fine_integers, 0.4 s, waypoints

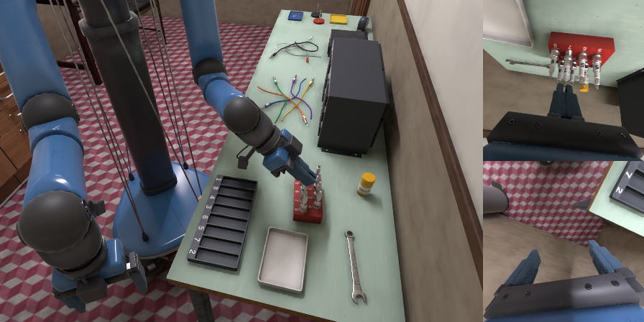R 663 -241 119, 0 0 -100, 21 98 0, 94. L 635 223 120, 52 51 -69, -70 72 1, 5. Camera 962 -150 662, -60 35 -72, 51 86 -1
66255,-24053,11850,3253,31218,-15,9400,63509,22332,11977,-8886,21913,3883,483

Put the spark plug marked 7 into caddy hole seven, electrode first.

66266,-24066,11830,3253,31221,-15,9400,63605,22340,11574,-8893,21940,3858,0
